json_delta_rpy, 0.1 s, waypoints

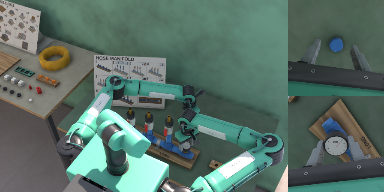R 471 -97 100, 0 0 -100, -87 50 0, 49. L 697 -40 55, 18 -12 -98, -57 -82 -1, 65. Base. Camera -440 -440 1443, 59 37 -71, 49 -87 -5

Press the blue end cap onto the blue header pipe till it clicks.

{"right": {"position": {"x": 0.3, "y": 0.6, "z": -0.6}, "rotation": {"roll": 0.0, "pitch": 0.1, "yaw": -20.5}, "grip": 0.39}, "left": {"position": {"x": -0.2, "y": 0.4, "z": -0.1}, "grip": 0.60}, "base": {"forward": 0.7, "left": -0.5, "turn_left": 0.0}}
